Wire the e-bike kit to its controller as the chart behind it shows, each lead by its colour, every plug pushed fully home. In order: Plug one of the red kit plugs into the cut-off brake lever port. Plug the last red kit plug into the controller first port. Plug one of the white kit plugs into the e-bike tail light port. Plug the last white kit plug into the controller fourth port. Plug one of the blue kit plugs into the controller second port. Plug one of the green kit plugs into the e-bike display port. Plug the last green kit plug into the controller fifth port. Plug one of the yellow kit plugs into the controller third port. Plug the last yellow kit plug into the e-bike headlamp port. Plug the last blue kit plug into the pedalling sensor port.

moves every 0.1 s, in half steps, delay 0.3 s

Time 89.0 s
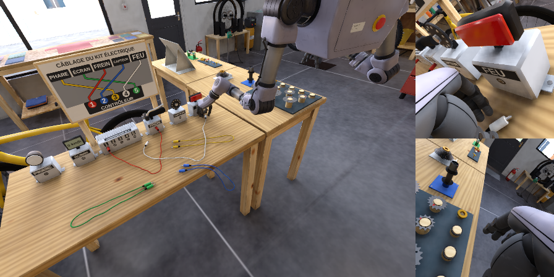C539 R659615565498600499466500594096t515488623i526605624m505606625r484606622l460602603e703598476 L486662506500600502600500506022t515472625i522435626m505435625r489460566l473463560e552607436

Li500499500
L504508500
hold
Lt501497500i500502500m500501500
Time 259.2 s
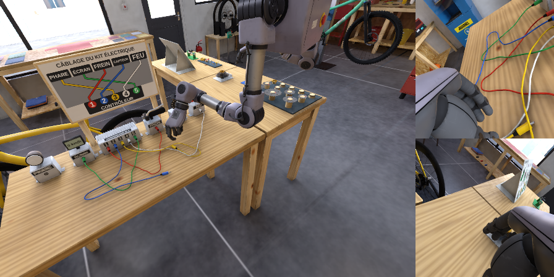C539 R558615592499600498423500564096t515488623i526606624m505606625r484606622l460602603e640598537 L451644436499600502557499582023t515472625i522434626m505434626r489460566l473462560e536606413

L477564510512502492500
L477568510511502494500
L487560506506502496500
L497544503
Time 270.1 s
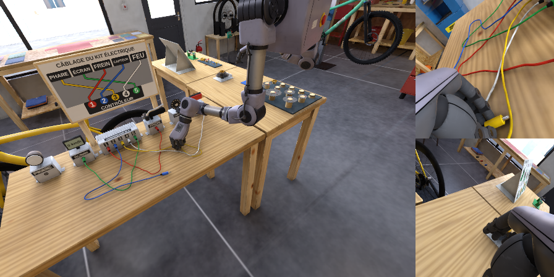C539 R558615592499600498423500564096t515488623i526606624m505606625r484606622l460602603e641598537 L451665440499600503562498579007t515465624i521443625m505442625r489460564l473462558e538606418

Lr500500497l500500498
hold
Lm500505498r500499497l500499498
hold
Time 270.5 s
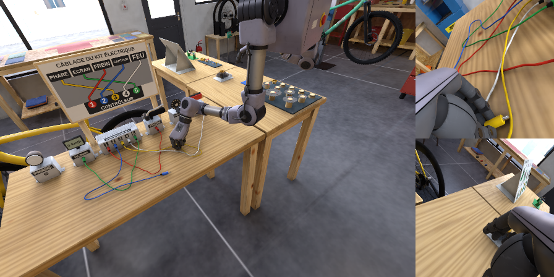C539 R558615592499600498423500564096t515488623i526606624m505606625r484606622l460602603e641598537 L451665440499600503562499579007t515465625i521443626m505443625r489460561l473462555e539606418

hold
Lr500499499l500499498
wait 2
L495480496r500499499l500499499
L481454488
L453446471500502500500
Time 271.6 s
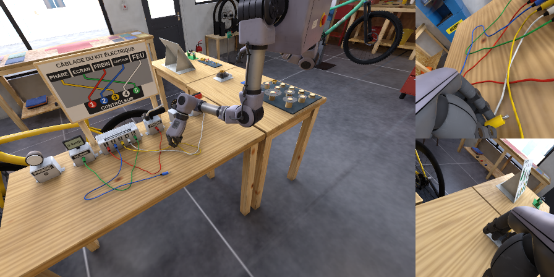C539 R558615592499600498423500564096t515488623i526606624m505606625r484606622l460602603e641598537 L447657437499600503562498578007t515465625i521443626m505443625r488457556l472460551e534606414

L450484468500502500500
L472490483
hold
hold
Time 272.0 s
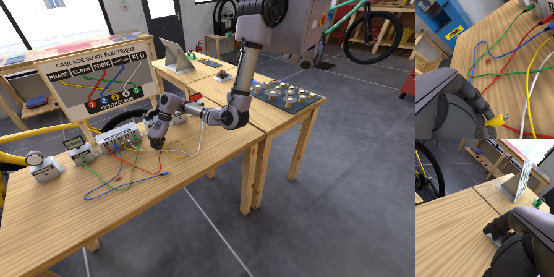C539 R558615592499600498423500564096t515488623i526606624m505606625r484606622l460602603e641598537 L430650426499600502564499577007t515465625i521443626m505443625r488457556l472460551e518601404

hold
hold
B500503500
B500509498
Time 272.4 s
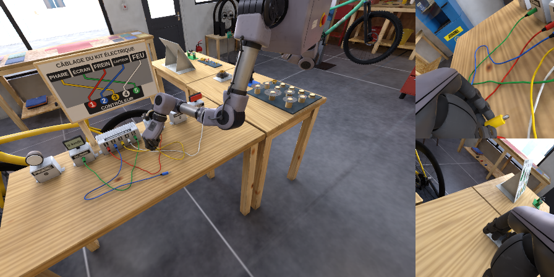C539 R558615592499600498423500564096t515488623i526606624m505606625r484606622l460602603e641598537 L426649423499600502564499577007t515465625i521443626m505443625r488457556l472460551e515599402

B500516495
B500524493
B499532492
B499540490
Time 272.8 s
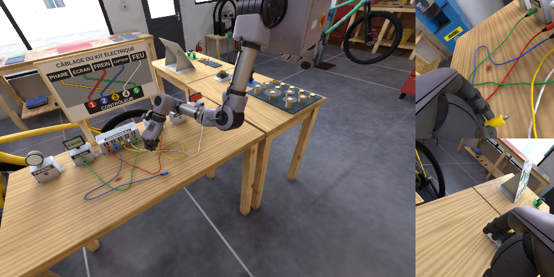C539 R557615590499600498424500564096t515488623i526606624m505606625r484606622l460602603e640598536 L425649422499600502564499577007t515465625i521443626m505443625r488457556l472460551e514600401

B499546487
B499551486
B499555485
L500500500 B499561483
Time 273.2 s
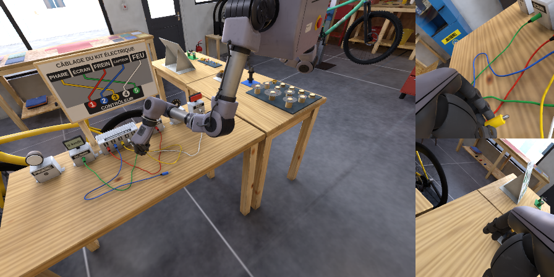C539 R551615579499600498425500567096t515488623i526606624m505606625r484606622l460602603e633598524 L414649415499600502566499575007t515465625i521443626m505443625r488457556l472460551e504600392

B499563483
B499567482
B499568481
B499571480
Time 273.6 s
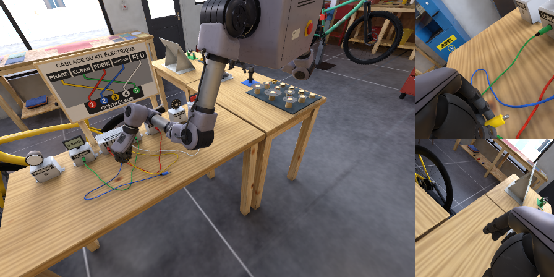C539 R541615561499600498429500570096t515488623i526606624m505606625r484606622l460602603e621598502 L395649404499600502570499571007t515465625i521443626m505443625r488457556l472460551e485600377

B498569481
B498569482
B499567482
B499564483
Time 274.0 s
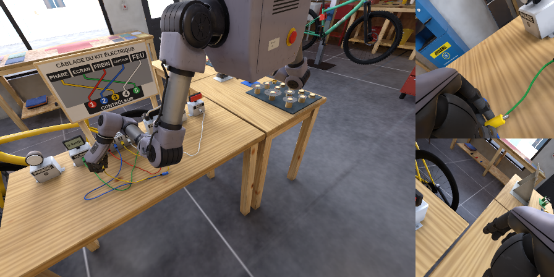C539 R527615539498600498433500574096t515488623i526606624m505606625r484606622l460602603e603598476 L372649391499600502574499567007t515465625i521443626m505443625r488457556l472460551e461600359

B499562483
B499557484
B499554485
B499547487
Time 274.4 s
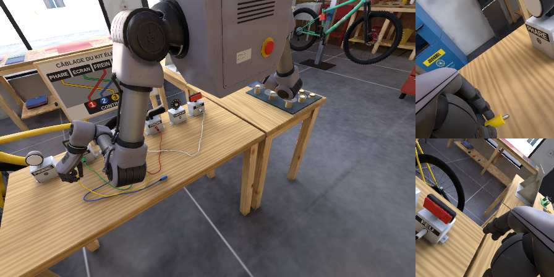C539 R512615519498600498437500578096t515488623i526606624m505606625r484606622l460602603e585598452 L350649380499600502578499563007t515465625i521443626m505443625r488457556l472460551e436600343

B499541489
B499533491
B499526493
B500520495
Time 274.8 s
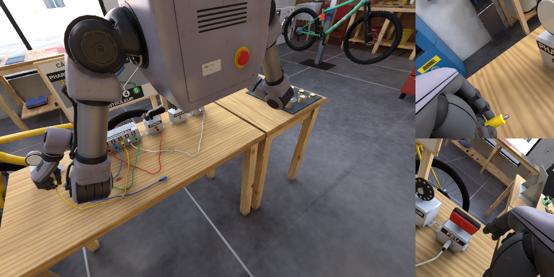C539 R500615504498600498441500580096t515488623i526606624m505606625r484606622l460602603e569598433 L332649372499600502580499559007t515465625i521443626m505443625r488457556l472460551e416600331

B500512497
hold
hold
hold
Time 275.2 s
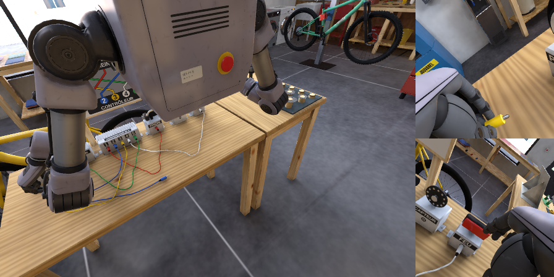C539 R494615498498600498442500582096t515488623i526606624m505606625r484606622l460602603e561598424 L324649369499600502582499558007t515465625i521443626m505443625r488457556l472460551e405600325

hold
hold
hold
L499502504
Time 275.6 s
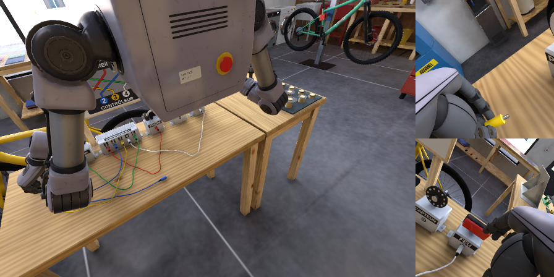C539 R494615498498600498442500582096t515488623i526606624m505606625r484606622l460602603e560598423 L324649369499600502582499558007t515465625i521443626m505443625r488457556l472460551e404600325

L486508514500494500500
L473516530500488500500
L464522544500484500500
L459526551498486499500
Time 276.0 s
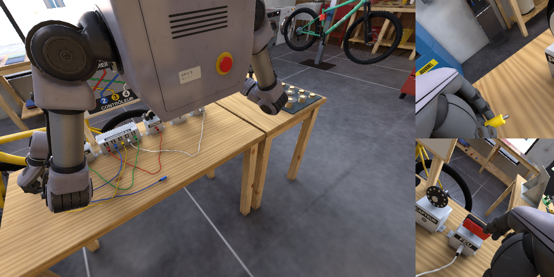C539 R494615497498600498442500582096t515488623i526606624m505606625r484606622l460602603e560598423 L323649369499600502581499558007t515465625i521443626m505443625r488457556l472460551e404600325

L456524554498492499500
L458518553
L467510541
L478504528
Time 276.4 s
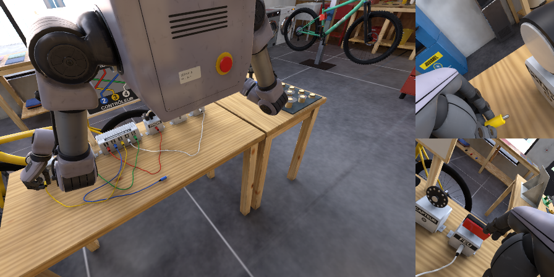C539 R494615497498600498442500582096t515488623i526606624m505606625r484606622l460602603e560598423 L315654379500600501575499566007t515465625i521443626m505443625r488457556l472460551e399600342

L486500518
L491500512
L495500507
hold
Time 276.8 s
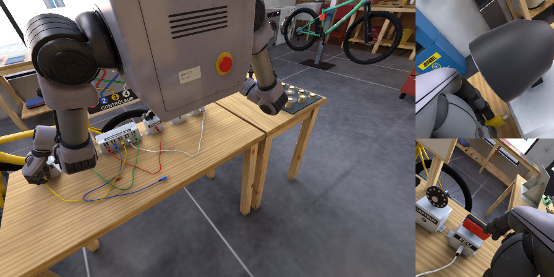C539 R494615497498600498442500582096t515488623i526606624m505606625r484606622l460602603e560598423 L309656387500600501575499567007t515465625i521443626m505443625r488457556l472460551e394597355

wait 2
L498500499
L497500501
L497498503
L496500505
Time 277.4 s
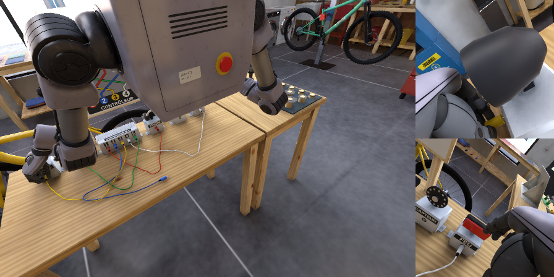C539 R494615497498600498442500582096t515488623i526606624m505606625r484606622l460602603e560598423 L308656388500600501575499567007t515465625i521443626m505443625r488457556l472460551e393596357

hold
hold
hold
L499498502
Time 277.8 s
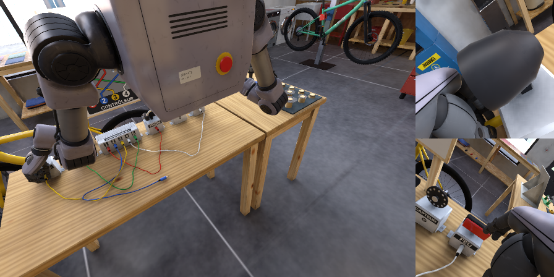C539 R494615497498600498442500582096t515488623i526606624m505606625r484606622l460602603e560598423 L307656389500600501575499567007t515465625i521443626m505443625r488457556l472460551e393595358

L499498504502500501500
L498498506
L495498507
hold
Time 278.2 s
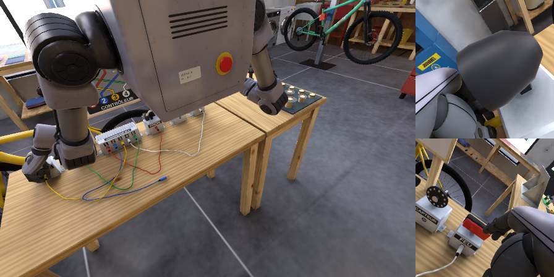C539 R494615497498600498442500582096t515488623i526606624m505606625r484606622l460602603e560598423 L307656389500600501575499567007t514465625i521443626m505443625r488457556l472460551e393595359

hold
hold
L495498509t503483495i499509497m500507497
L494498510501500503500t503482494m500508497
L493498512i499510496
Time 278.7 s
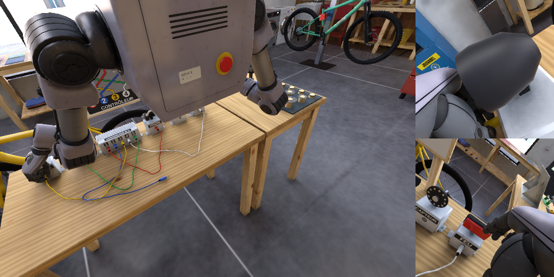C539 R494615497498600498442500582096t515488623i526606624m505606625r484606622l460602603e560598423 L307656389500600502575499567007t514464625i521443626m505443625r488457556l472460551e392595359

L494496515
hold
hold
hold
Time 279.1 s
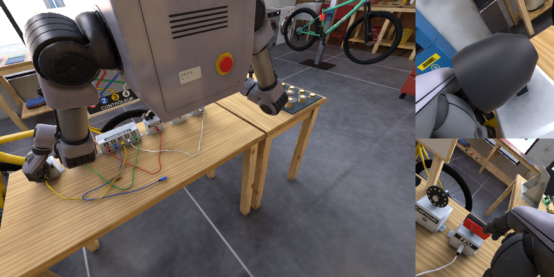C539 R494615497498600498442500582096t515488623i526606624m505606625r484606622l460602603e560598423 L306656390499600502574500567006t513464625i521443626m505443626r488457556l472460551e392595360

L498498506t503491497i500505498m500505498
L499500502500500500500t500501500i500501500m500501500
L499500502i500499500m500499500
L499500502500502500500
L502502501502510501500t500500499i500499500m500499500
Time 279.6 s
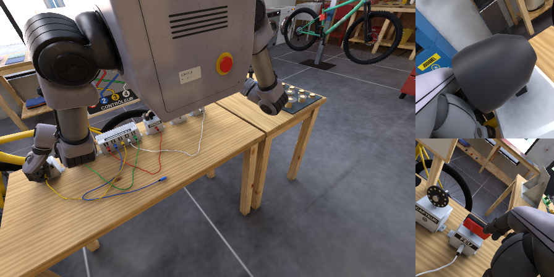C539 R494615497498600498442500582096t515488623i526606624m505606625r484606622l460602603e560598423 L306656390499600502574500567006t513464625i521443626m505443626r488457556l472460551e392595360

L504506501502518501500t500501500i500499500m500499500
L503506499500514500500t500505500i501495500m500495500
Lt501506500i501493499m500494499r500502505l500501504
L500500500t502504500i501495499m500496499r500501505l501503505
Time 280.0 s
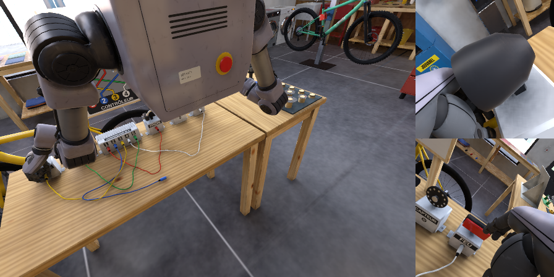C539 R494615497498600498442500582096t515488623i526606624m505606625r484606622l460602603e560598423 L306656390499600502577500564010t513466625i521441626m505441626r488457556l472460551e393595359

Lt502501500i500498500r500501505l501502506
Li500501500r500501505l500501504
Lr500501505l500500503
Lt500495500i500503500m500503501r500501504l500500502
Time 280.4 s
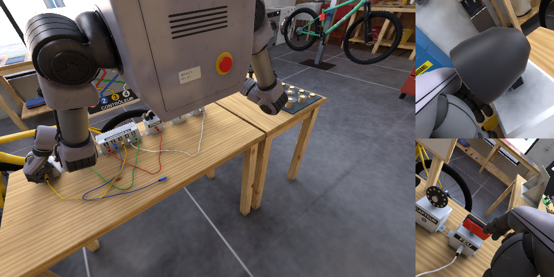C539 R494615497498600498442500582096t515488623i526606624m505606625r484606622l460602603e560598423 L307657390499600502580500559021t514471624i522435625m505436625r488459559l473461554e394596357

Lt500494500i500505500m500504500l500500502
Lm500505500
Lt500495500i499506500m500506500
Li499505500m500505500
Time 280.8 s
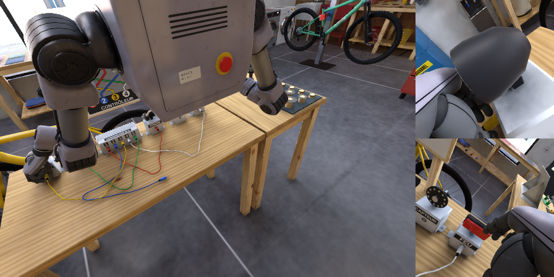C539 R494615497498600498442500582096t515488623i526606624m505606625r484606622l460602603e560598423 L307657390499600502580500560019t515470625i522436625m505436625r489460565l473462558e394596357

Lt500500499i500501500m500505500
Lt501494498i500503499m500502499
Lt501486495i500506497m500504497r500500498l500500498
Lt502478492i499510496m500507495r500500497
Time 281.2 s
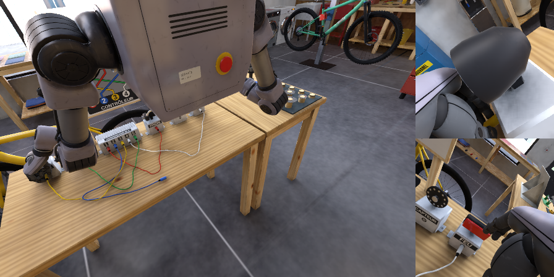C539 R494615497498600498442500582096t515488623i526606624m505606625r484606622l460602603e560598423 L307657390499600502580500560009t515466625i521441626m505442626r489460566l473462560e394596357

Lt502478492i499511496m500508495l500500497
Lt503480493r500500497
Lr500500497l500500498
Lm500509496l500500498
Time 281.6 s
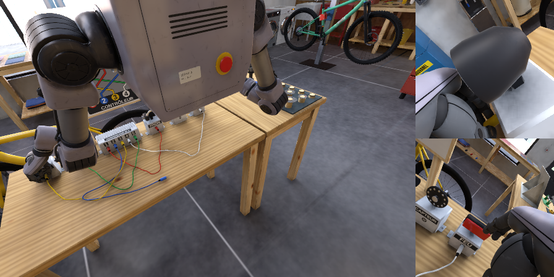C539 R494615497498600498442500582096t515488623i526606624m505606625r484606622l460602603e560598423 L307657390499600502580500560006t515464624i521442625m505443625r489460564l473462558e394596357

Lr500500497l500500498
hold
L499498504t503475489i499515494m500512494r500499497l500499498
L494496510502502501500t504474488l500499498
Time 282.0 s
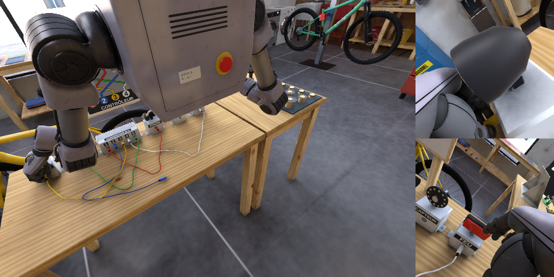C539 R494615497498600498442500582096t515488623i526606624m505606625r484606622l460602603e560598423 L307657390499600502580500560006t515463624i521442626m505443625r489460560l473462555e394596357

L492494516504502501500t504473488i499516494l500499498
L490492520m500513494r500499499l500499498
L489490524
L485490528505502504500
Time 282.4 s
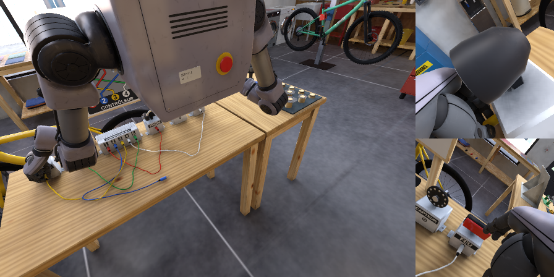C539 R494615497498600498442501582096t515488623i526606624m505606625r484606622l460602603e560598423 L307657390499600502581499559005t514462624i521442626m505443625r488459557l473461553e394596357

L484490530t506474489i499516493m500514493r500499499l500499499
Lt505474488i499515494m500513493
hold
hold
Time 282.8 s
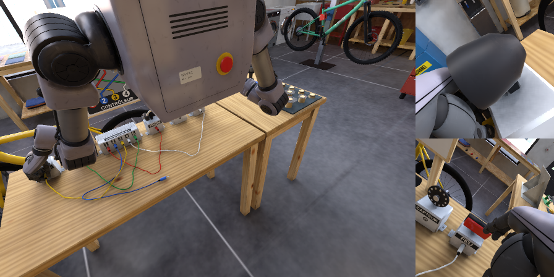C539 R494615497498600498442501582096t515488623i526606624m505606625r484606622l460602603e560598423 L306657391499600502581500559005t513462624i521442626m505442625r488458557l472460551e393595359

L494494515502500501500
L500498506
L503502499501500498500
L506504496499500497500
hold
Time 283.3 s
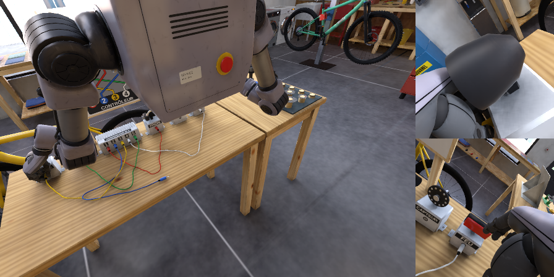C539 R495615497498600498442501582096t515488623i526606624m505606625r484606622l460602603e560598423 L306657391499600502580500560005t512462624i521442626m505442625r488457556l472460551e393595359

hold
L503502497
hold
Lt502480492i499512495m500510495
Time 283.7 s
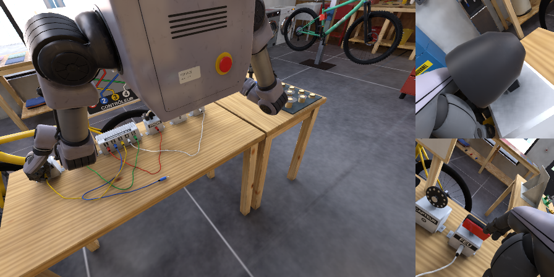C539 R494615498498600498442500582096t515488623i526606624m505606625r484606622l460602603e560598423 L306657391500600502580499560005t514462624i521441626m505442625r488457556l472460551e393596358

Lt501493498i500504499m500503499
Lt500501500i500499500m500499500
hold
Lt499501500i500499500m500499500
Lm500499500
Lt500502500i500497500m500497500
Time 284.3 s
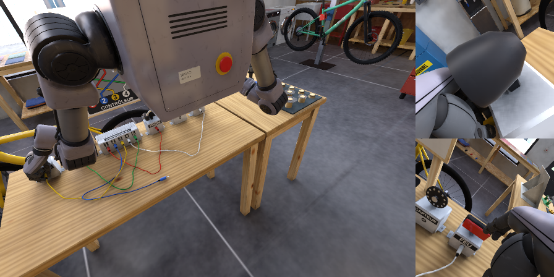C539 R494615498498600498442500582096t515488623i526606624m505606625r484606622l460602603e560598423 L306657391500600502580499560007t515463624i522440626m505441625r488457556l472460551e393596358

Lt500507500i501494500m500494500r500501503l500501502
Lt501508500i500495499r500502506l501502505
Lt501506500i500498499r500502508l501503506
L500500500t501502500l500502505
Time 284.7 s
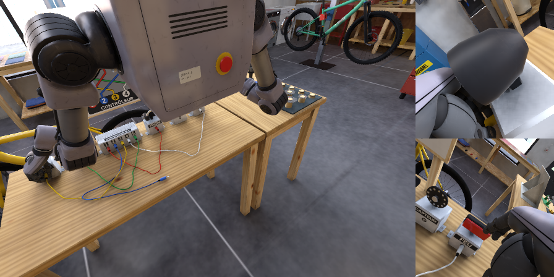C539 R494615497498600498442500582096t515488623i526606624m505606625r484606622l460602603e560598423 L307657391500600502580499560011t514465624i522439626m505440625r488457556l472460551e393596358

Lr500500504l500501504
hold
Lr500500502
L501498498500502500500
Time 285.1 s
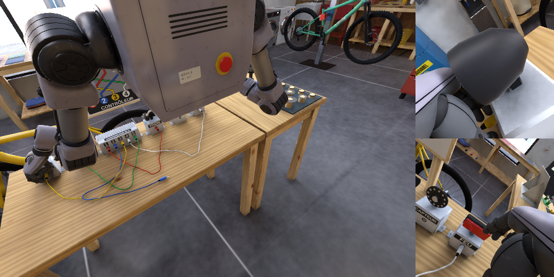C539 R494615497498600498442500582096t515488623i526606624m505606625r484606622l460602603e560598423 L307657391500600502580499560022t515472624i522434625m505435625r489460563l473463557e393596358

L504484491500510500500
L507472481500520500500
L508470469500534500500
L507476464502548501500
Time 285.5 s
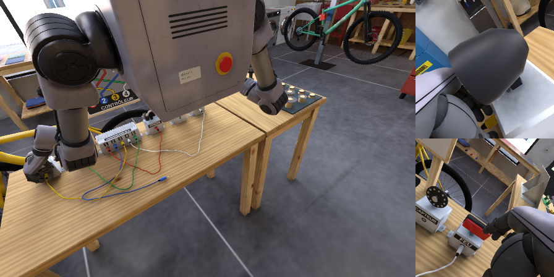C539 R494615498498600498442500582096t515488623i526606624m505606625r484606622l460602603e560598423 L307657390500600502581499558022t515472624i522434625m505435625r489460566l473463559e394596357

L508482462502554501500
L507486464501556498500
L504488467501556498500
L501490470500556500500
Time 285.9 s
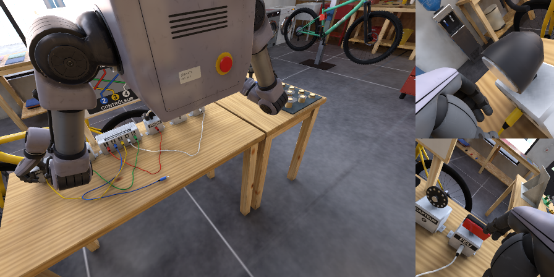C539 R494615497498600498442500582096t515488623i526606624m505606625r484606622l460602603e560598423 L308651384500600502594500533022t515472624i522434625m505435625r489460566l473463559e396598342

L503490469500556500500
L503490469503556499500
L501492468503554499500
L501492468501554498500
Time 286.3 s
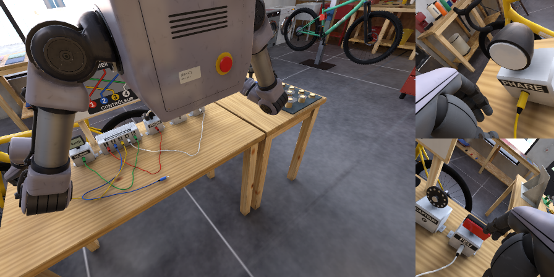C539 R494615497498600498442500582096t515488623i526606624m505606625r484606622l460602603e560598423 L310648377501600501600499490022t515472624i522434625m505435625r489460566l473463559e395594321

L503492469501556498500
L501490468503554499500
L502490467503556499500
L501490468501554498500
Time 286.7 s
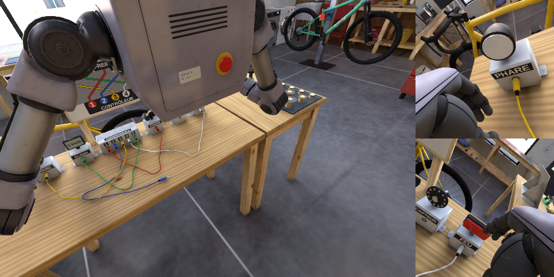C539 R494615497498600498442500582096t515488623i526606624m505606625r484606622l460602603e560598423 L311646370502600500587498451022t515472624i522434625m505435625r489460566l473463559e389582303

L499492474500544500500
L498494482500532500500
L500498489501518498500
hold
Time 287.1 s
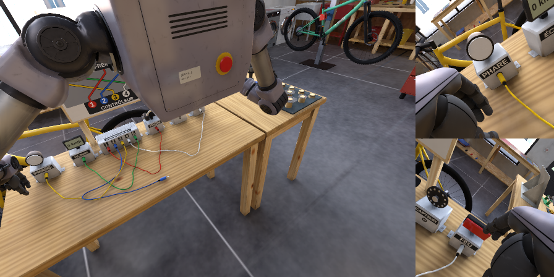C539 R494615497498600498442500582096t515488623i526606624m505606625r484606622l460602603e560598423 L311644364502600500560498420022t515472624i522434625m505435625r489460566l473463559e380566293

hold
hold
B500499500
B498496500
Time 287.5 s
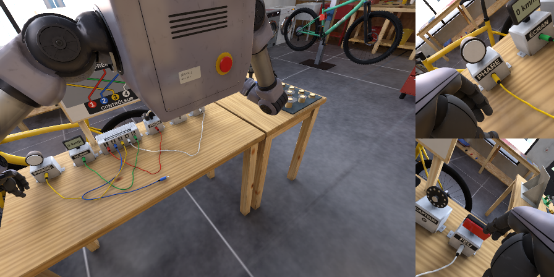C539 R494615497498600498442500582096t515488623i526606624m505606625r484606622l460602603e560598423 L311644362503600500551499414022t515472624i522434625m505435625r489460566l473463559e377560292

B495489500
B491481500
B488474500
B484467500
B481461500
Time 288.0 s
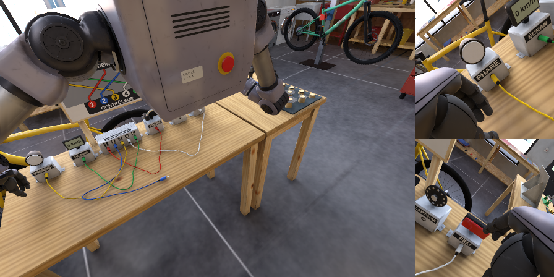C539 R496615498498600498442500582096t515488623i526606624m505606625r484606622l460602603e562598424 L313644362503600500551498414022t515472624i522434625m505435625r489460566l473463559e379560293

B479455500
B477450500
L502500501 B475446500
B473442500
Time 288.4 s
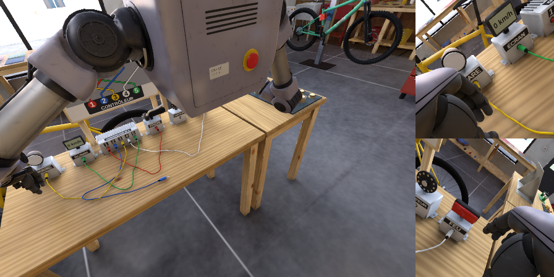C539 R512615500498600498442500582096t515488623i526606624m505606625r484606622l460602603e578598426 L329644365503600500551498414022t515472624i522434625m505435625r489460566l473463559e394560295

B471439500
B471438500
B471438500
B471438500
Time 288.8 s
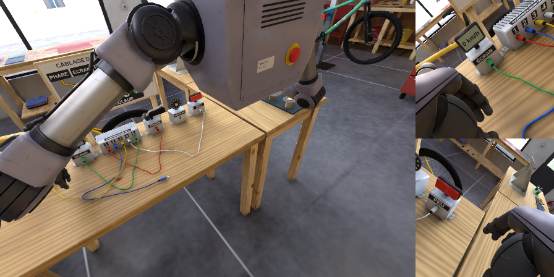C539 R537615505498600498442500582096t515488623i526606624m505606625r484606622l460602603e603598431 L354644369503600500551498414022t515472624i522434625m505435625r489460566l473463559e420560300

B471438500
B473441500
B474444500
B476450500
